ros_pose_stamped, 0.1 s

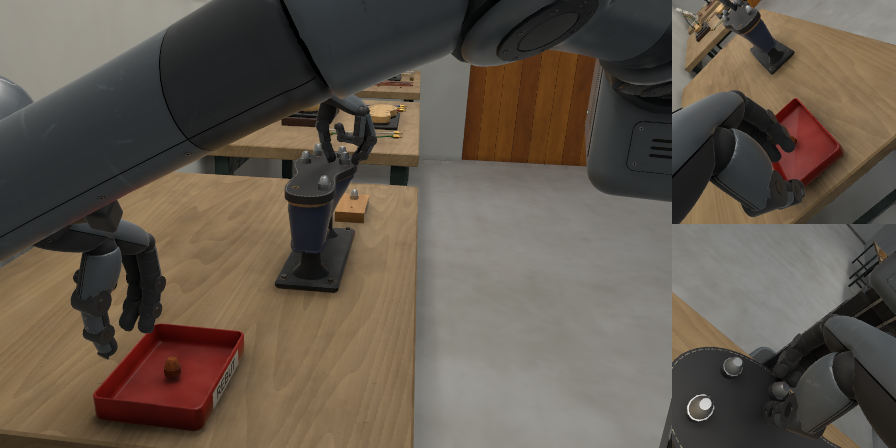R 506 -117 178, -2 3 -100, -96 -29 1, 26, tips 17 26 123, 25 68 124, 6 68 125, -13 40 67. L 512 451 135, 0 0 -100, -9 100 0, 30, tips 17 -24 123, 26 -70 125, 6 -70 125, -13 -40 67. Base. Camera 165 837 416, 33 -88 -34, -93 -35 2
right_pose: {position: {x: 0.5056, y: -0.1167, z: 0.1778}, orientation: {x: -0.804, y: 0.595, z: 0.016, w: 0.007}}
right_gripper: {position: 0.0260}
right_thumb: {thumb_x: 0.0171, thumb_y: 0.0255, thumb_z: 0.1233}
right_index: {index_x: 0.0254, index_y: 0.0680, index_z: 0.1244}
right_middle: {middle_x: 0.0056, middle_y: 0.0680, middle_z: 0.1246}
right_ring: {ring_x: -0.0131, ring_y: 0.0401, ring_z: 0.0667}
left_pose: {position: {x: 0.5118, y: 0.4512, z: 0.1351}, orientation: {x: 0.044, y: -0.999, z: 0.000, w: 0.002}}
left_gripper: {position: 0.0297}
left_thumb: {thumb_x: 0.0165, thumb_y: -0.0236, thumb_z: 0.1232}
left_index: {index_x: 0.0256, index_y: -0.0700, index_z: 0.1252}
left_middle: {middle_x: 0.0056, middle_y: -0.0698, middle_z: 0.1245}
left_ring: {ring_x: -0.0131, ring_y: -0.0400, ring_z: 0.0667}
base: {forward: 0.0000, left: 0.0000, turn_left: 0.000}

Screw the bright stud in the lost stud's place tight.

right_pose: {position: {x: 0.5070, y: -0.1173, z: 0.1769}, orientation: {x: -0.901, y: 0.434, z: 0.006, w: 0.003}}
right_gripper: {position: 0.0258}
right_thumb: {thumb_x: 0.0172, thumb_y: 0.0255, thumb_z: 0.1233}
right_index: {index_x: 0.0258, index_y: 0.0680, index_z: 0.1244}
right_middle: {middle_x: 0.0056, middle_y: 0.0684, middle_z: 0.1245}
right_ring: {ring_x: -0.0133, ring_y: 0.0401, ring_z: 0.0668}
left_pose: {position: {x: 0.5117, y: 0.4507, z: 0.1357}, orientation: {x: 0.044, y: -0.999, z: 0.000, w: 0.002}}
left_gripper: {position: 0.0303}
left_thumb: {thumb_x: 0.0164, thumb_y: -0.0236, thumb_z: 0.1232}
left_index: {index_x: 0.0257, index_y: -0.0701, index_z: 0.1251}
left_middle: {middle_x: 0.0056, middle_y: -0.0697, middle_z: 0.1245}
left_ring: {ring_x: -0.0133, ring_y: -0.0400, ring_z: 0.0668}
